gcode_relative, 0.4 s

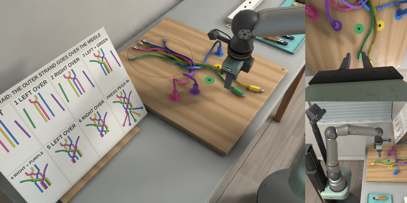R 421 169 59, 5 -10 -99, 7 -99 10, 34. Camera 184 870 751, 41 -52 -75, -79 -61 0

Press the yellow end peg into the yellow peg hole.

G91 G1 X-30.5 Y-37.7 Z-0.6 A0.2 B23.1 C5.9 S33.6
